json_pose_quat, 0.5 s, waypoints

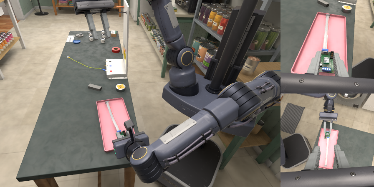R 474 -327 371, 22 50 -84, 92 -39 1, 31. L 535 -185 47, -47 -72 -51, -84 54 1, 26. Camera 854 73 584, -66 -41 -63, -57 82 7
{"right": {"position": [0.474, -0.327, 0.371], "rotation": [0.153, -0.800, -0.529, -0.238], "gripper": 0.031}, "left": {"position": [0.535, -0.185, 0.047], "rotation": [0.435, 0.421, -0.761, 0.233], "gripper": 0.026}}

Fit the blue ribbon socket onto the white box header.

{"left": {"position": [0.553, -0.156, 0.124], "rotation": [0.434, 0.422, -0.761, 0.233]}}
